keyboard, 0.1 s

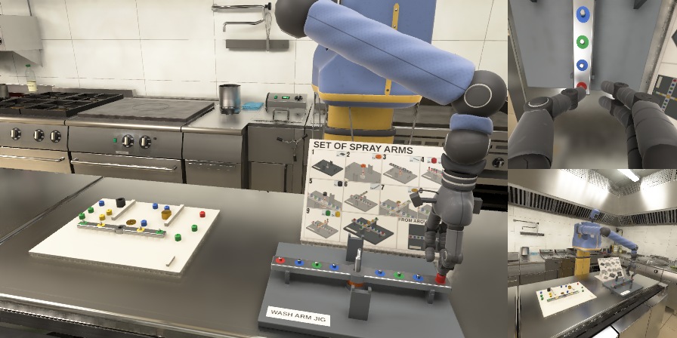R 408 467 658, 0 100 0, 22 0 98, 23, tips 0 -22 176, 15 23 179, -15 22 178. Base. Camera 565, 0 36 93, 100 0 0

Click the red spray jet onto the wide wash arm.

> f3 z2
